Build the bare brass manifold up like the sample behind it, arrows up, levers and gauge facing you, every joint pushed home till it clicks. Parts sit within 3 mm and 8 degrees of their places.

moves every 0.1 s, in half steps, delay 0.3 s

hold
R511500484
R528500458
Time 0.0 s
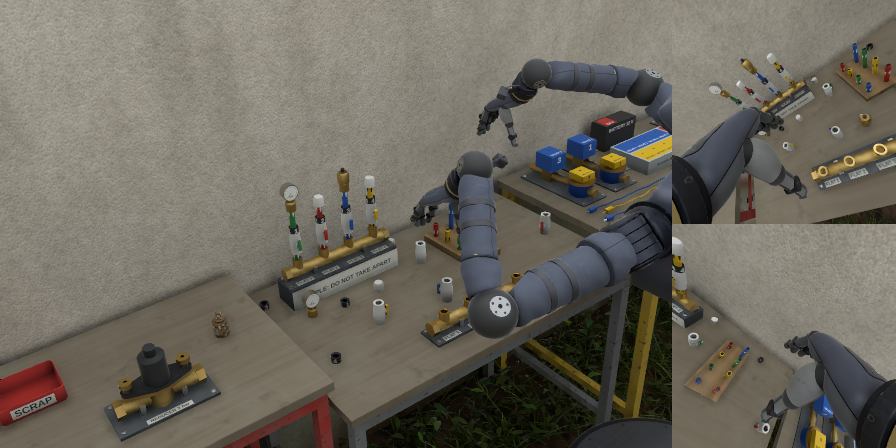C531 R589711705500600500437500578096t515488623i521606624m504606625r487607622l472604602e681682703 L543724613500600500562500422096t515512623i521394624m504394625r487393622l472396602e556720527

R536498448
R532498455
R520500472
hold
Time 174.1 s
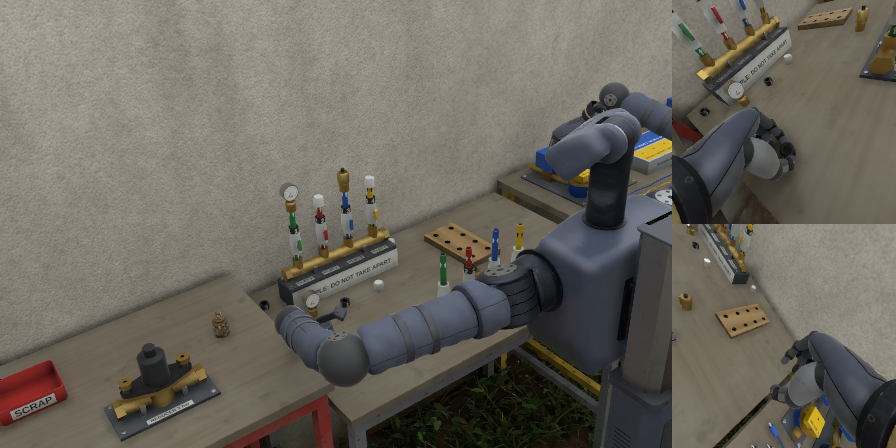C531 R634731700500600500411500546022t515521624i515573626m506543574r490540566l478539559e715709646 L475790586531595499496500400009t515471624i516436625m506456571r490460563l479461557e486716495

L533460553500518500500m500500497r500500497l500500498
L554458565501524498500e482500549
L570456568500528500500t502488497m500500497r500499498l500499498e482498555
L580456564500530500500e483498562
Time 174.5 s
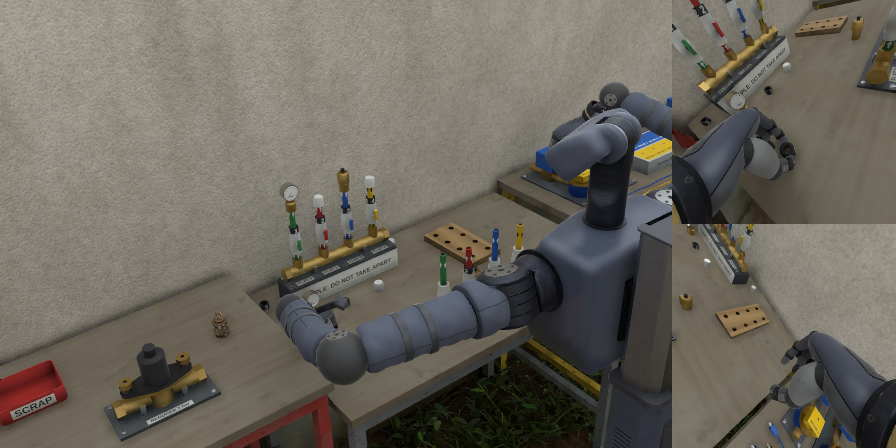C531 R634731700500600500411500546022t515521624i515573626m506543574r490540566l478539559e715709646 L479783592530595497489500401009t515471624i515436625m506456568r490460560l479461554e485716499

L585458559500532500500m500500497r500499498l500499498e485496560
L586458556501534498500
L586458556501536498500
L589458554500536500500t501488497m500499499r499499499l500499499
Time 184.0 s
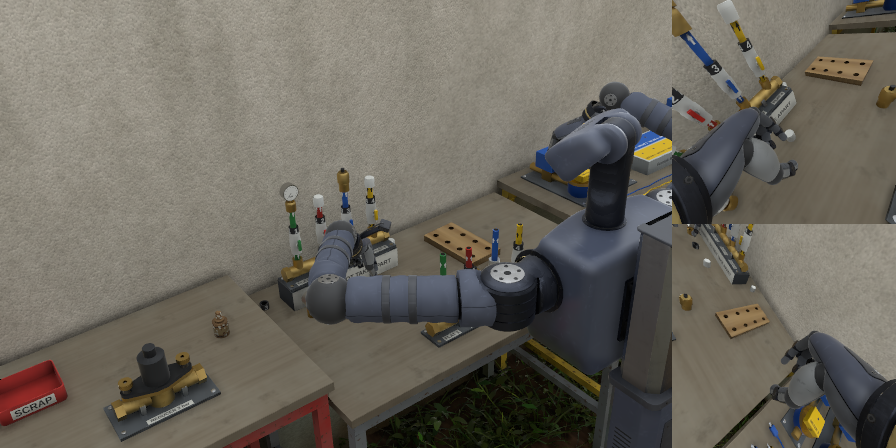C531 R634731700500600500411500546022t515521624i515573626m506543574r490540566l478539559e716708645 L496771637532595504512500401021t515478624i515428626m507457574r490460566l479461559e479712532

hold
hold
hold
L500500500
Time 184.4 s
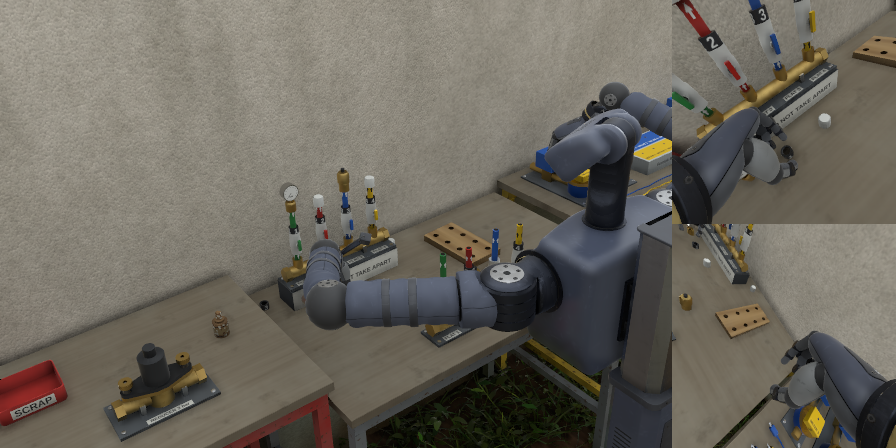C531 R634731700500600500411500546022t515521624i515573626m506543574r490540566l478539559e716708645 L483778637530595510531500405021t515478624i515428626m507457574r490460566l479461559e479713531

L498502501
L493516509
L487532515
L487544517
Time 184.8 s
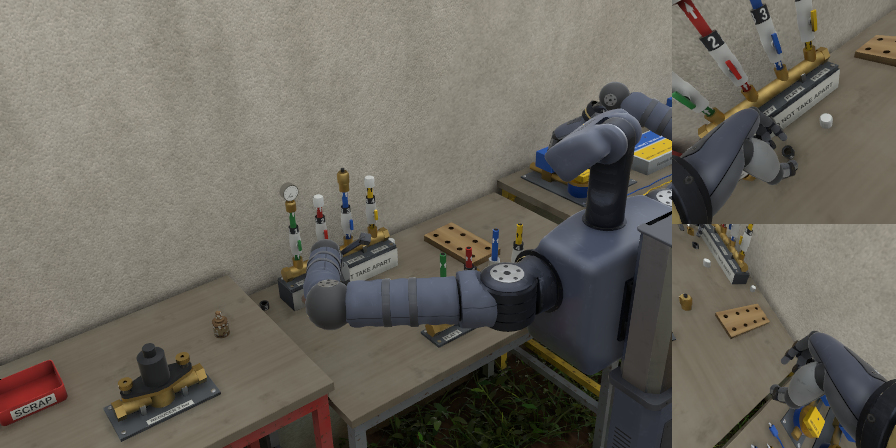C531 R634731700500600500411500546022t515521624i515573626m506543574r490540566l478539559e716708646 L483778637529595510531500405021t515478624i515428626m507457574r490460566l479461559e479713531

L487548515t500496500i500504500
L494540507i500505500
L496528501t500496500i500505500
Lt500496500i500505500
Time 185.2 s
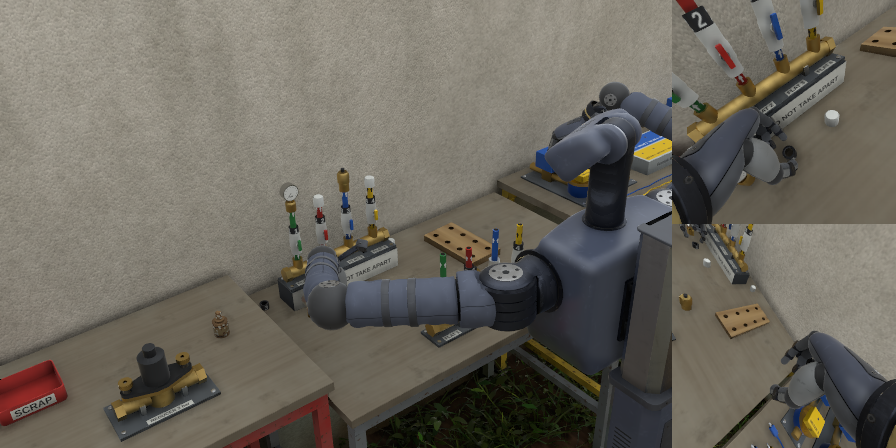C531 R634731700500600500411500546022t515521624i515573626m506543574r490540566l478539559e716708646 L481786640529595509530500405020t515478624i515428626m507457574r490460566l479461559e480718536

L500504500i500505500
Lt500497500i500506500
Lt500497500i500506500
Lt500498500i500504499
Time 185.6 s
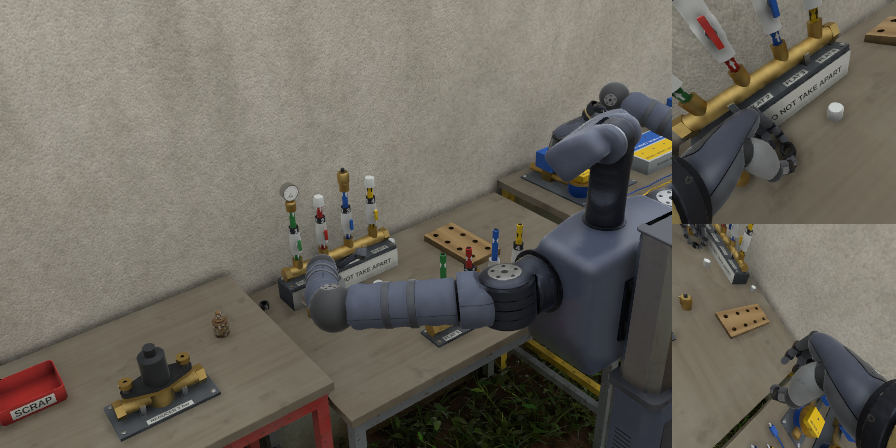C531 R634731700500600500411500546022t515521624i515573626m506543574r490540566l478539559e716708646 L480790640529595510530500405012t515473624i515435626m507457574r490460566l479461559e480719537

Lt501492498i501507497m500500498r500500498l500500499
Lt501487497i502511496m500500497r500500497l500500497
Lt501487496i502511496
L500496500t501487496i502512496m500500497r500500497
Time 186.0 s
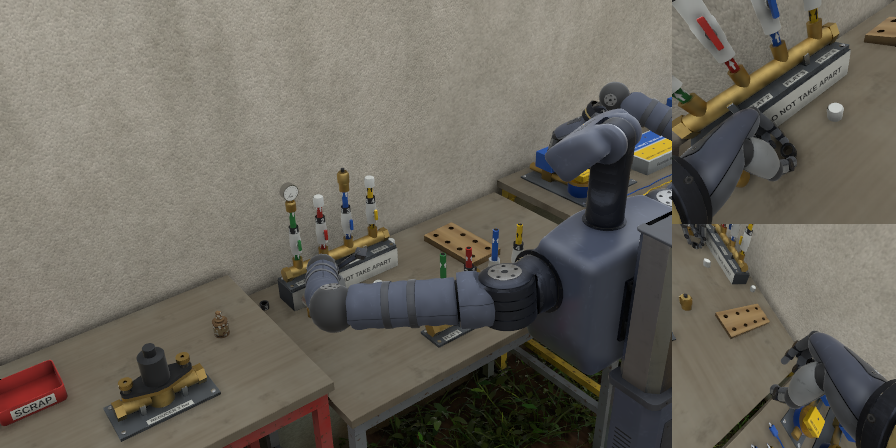C531 R634731700500600500411500546022t515521624i515573626m506543574r490540566l478539559e716708645 L480790640529595510530500405011t515473624i515437626m507457574r490460566l479461559e480719537

L502484499m500500497r500500497l501499498
L505468497m500500497l501499498
L520450489500506500500m500500497r500500497l501499498e496470484
L539438480500510500500m500500497l500500498e496470470
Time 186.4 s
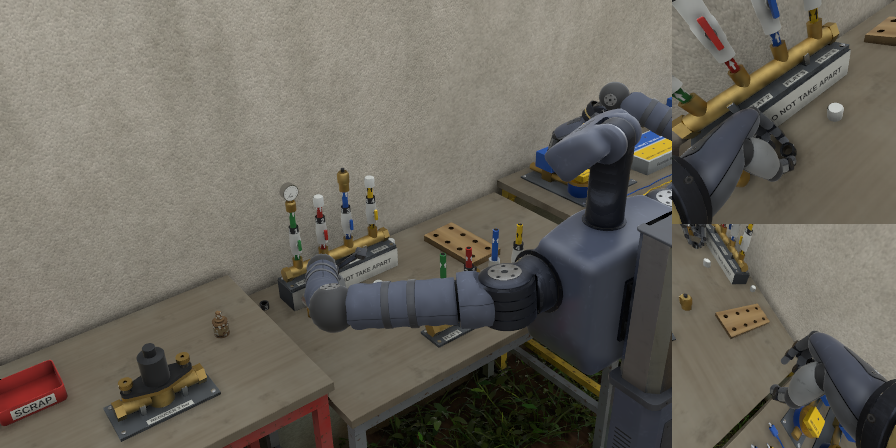C531 R634731700500600500411500546022t515521624i515573626m506543574r490540566l478539559e716708645 L480789640529595510530500405009t515472624i516438625m507457570r490460562l479460556e480719536

L554430470500514500500m500500497r500499497l500500498e496470463
L564428464500518500500e497472460
L569428461501520498500m500500497l500499498e501472461
L571428462501520498500m500499498r499499498e501476461
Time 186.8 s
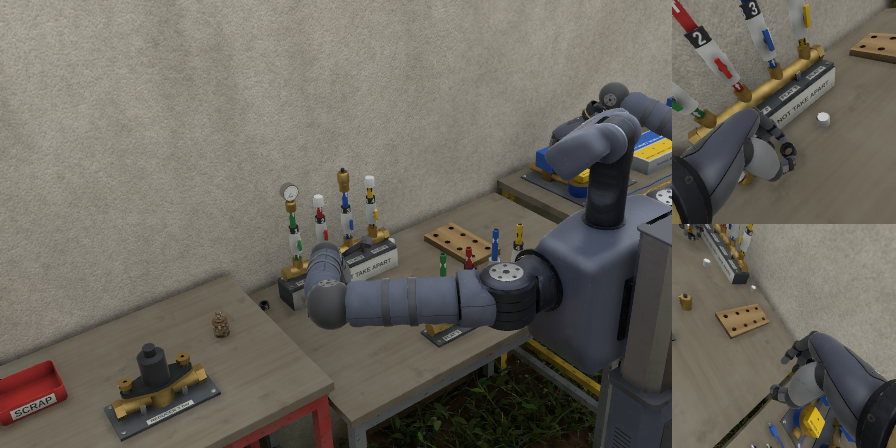C531 R634731700500600500411500546022t515521624i515573626m506543574r490540566l478539559e716708645 L488776636529595508524501403009t515472624i516438625m507456566r490460559l479460553e479713531

L572430460500522500500
L574430461500522500500
L574430461501522498500m500499499r500498499
L574430461501522498500
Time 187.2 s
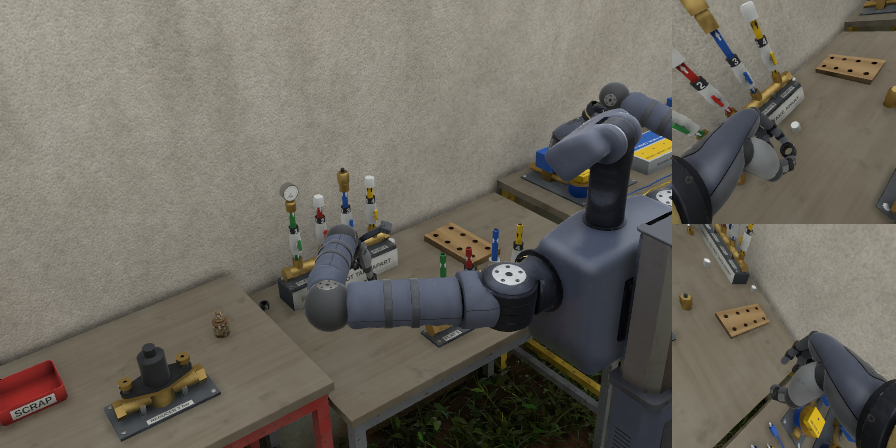C531 R634731700500600500411500546022t515521624i515573626m506543574r490540566l478539559e716708645 L503761628530595504510502400010t515471624i516437625m507456563r490458557l478459552e479708522

L574432461498522499500
L574432461498520499500
L574432461501518498500
L571434462501518498500e504474495
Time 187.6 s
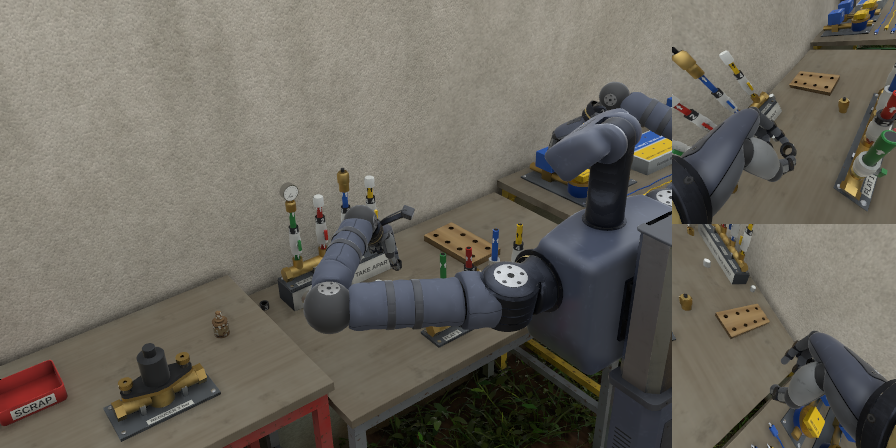C531 R634731700500600500411500546022t515521624i515573626m506543574r490540566l478539559e716708645 L518746619530595500494502400010t515471624i516437625m507455563r490457556l478459551e480704518

L561444467501516498500
L549458474500510500500
L527478485
L507492496499502498500
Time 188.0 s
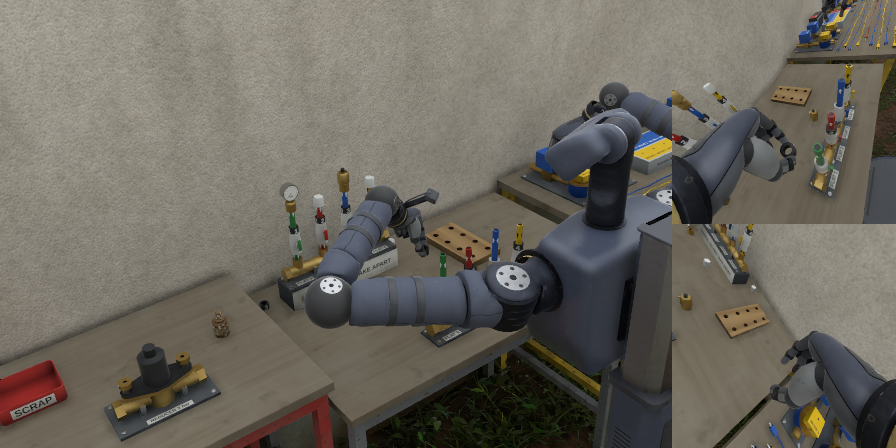C531 R634731700500600500411500546022t515521624i515573626m506543574r490540566l478539559e716708645 L533733611530595497481503402010t515471624i516437625m507455562r490457556l478459551e481700516

hold
hold
hold
hold
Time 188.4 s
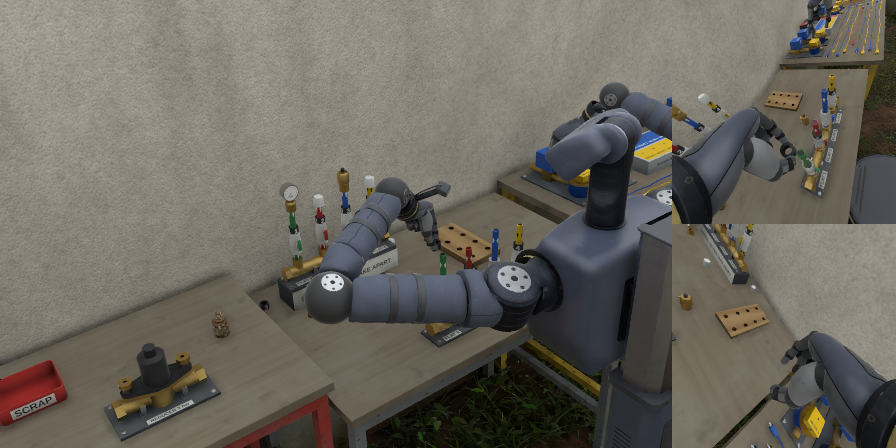C531 R634731700500600500411500546022t515521624i515573626m506543574r490540566l478539559e716708645 L537730609531595496479502402010t515471624i516437625m507455562r490457556l478459551e481699517

L509504496
L519506493498500499500
L521506491
L516506494498500501500
L509510496
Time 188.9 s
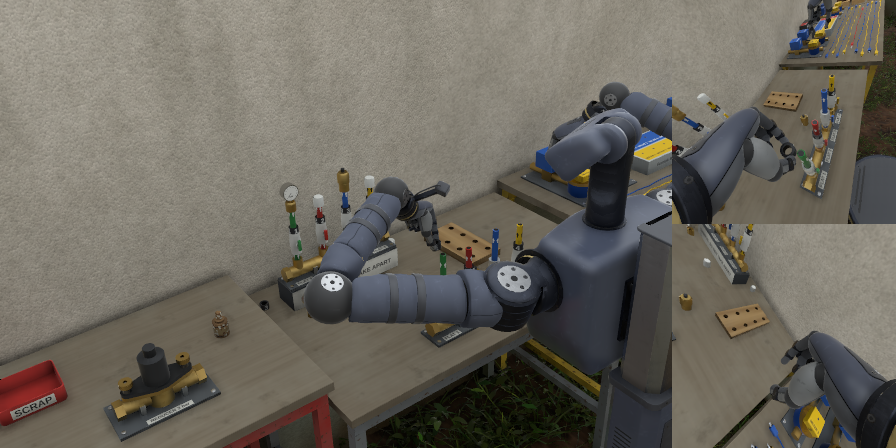C531 R634731700500600500411500546022t515521624i515573626m506543574r490540566l478539559e716708645 L538730608531595495479502402010t515471624i516437625m507455562r490457556l478459551e481699517

L502514499498500499500
L500518500
L500518500
L500518500
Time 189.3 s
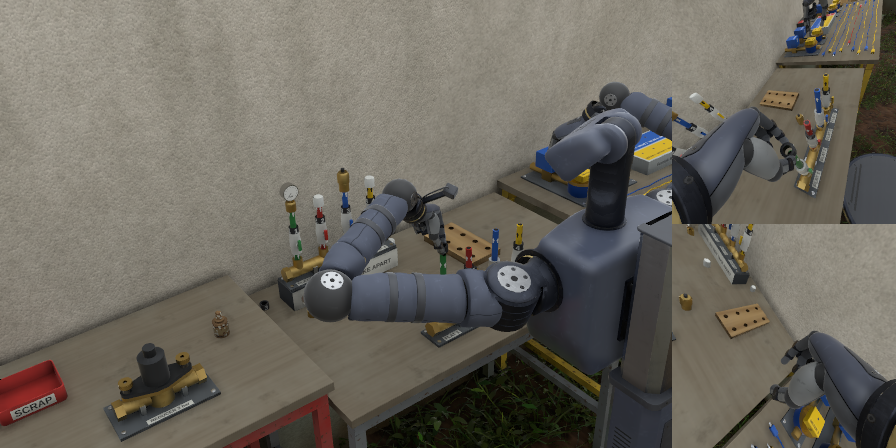C531 R634731700500600500411500546022t515521624i515573626m506543574r490540566l478539559e716708645 L541732607531595494479500402010t515471624i516437625m507455562r490457556l478459551e481699518

L500514500
hold
hold
L500500500
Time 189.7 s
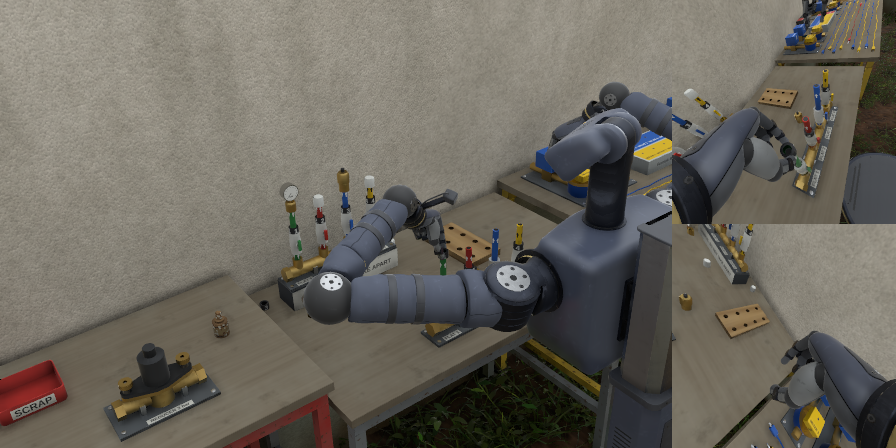C531 R634731700500600500411500546022t515521624i515573626m506543574r490540566l478539559e716708645 L541735607531595493479500402010t515471624i516437625m507455562r490457556l478459551e481700518

hold
L500504500
L501518498
L501532498
L500544500
L502550501
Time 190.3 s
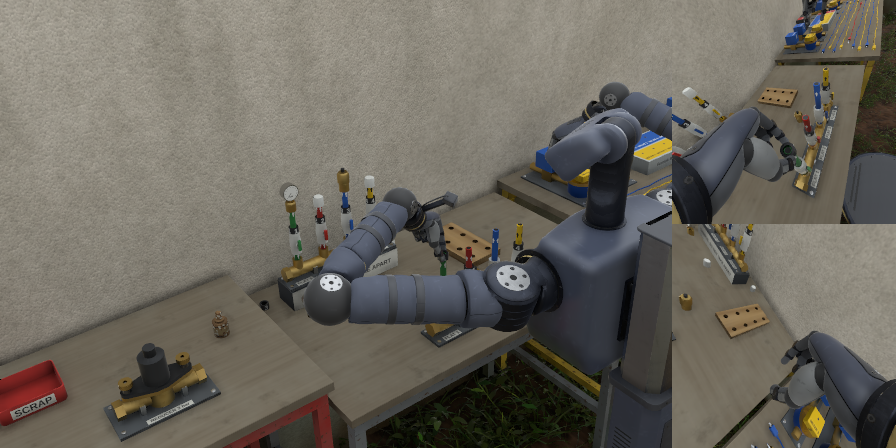C531 R634731700500600500411500546022t515521624i515573626m506543574r490540566l478539559e716708645 L541737607531595494479500402010t515471624i516437625m507455562r490457556l478459551e480701517

L502552499e499510498
L501548498
L500534500
L500520500t501490498i501509498
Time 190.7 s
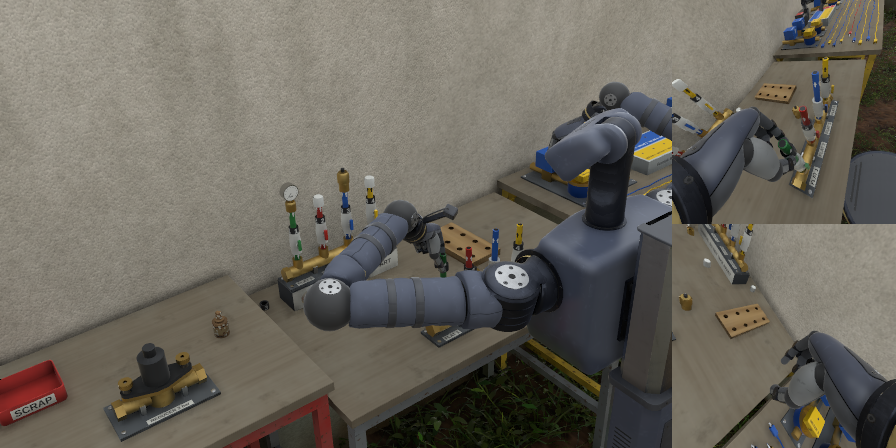C531 R634731700500600500411500546022t515521624i515573626m506543574r490540566l478539559e716708645 L541745607531595493479500402010t515471624i516437625m507455562r490457556l478459551e480703517

L500510500t500497499i500503499
L500504500t500501500i500499500
Lt500502500i500498500
Lt500503500i500497500
